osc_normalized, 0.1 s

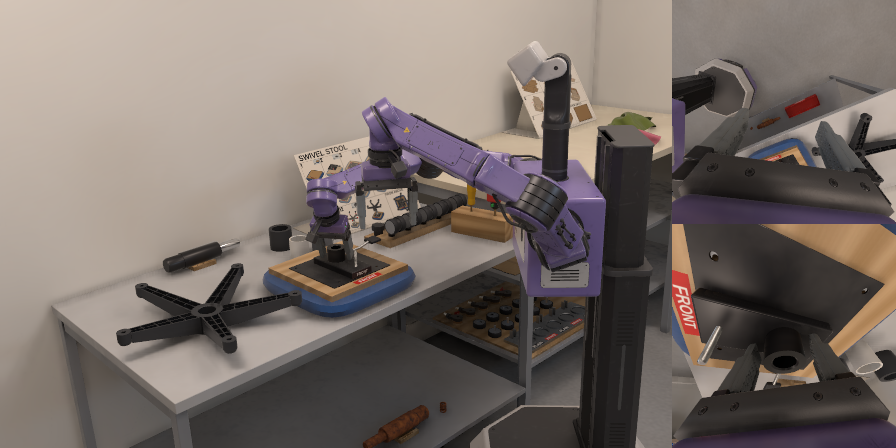R 611 -105 802, -9 -35 -93, 97 -23 0, 68. L 440 344 1057, 0 0 -100, 98 17 0, 94. Base. Camera 353 1843 1600, 12 -93 -34, -99 -11 -6

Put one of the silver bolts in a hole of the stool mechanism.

[0.000, 0.001, 0.033, 0.000, 0.000, 0.000, -0.46, 0.000, 0.000, 0.000, 0.000, 0.000, 0.000, -1.00, 0.000, 0.000, 0.000]
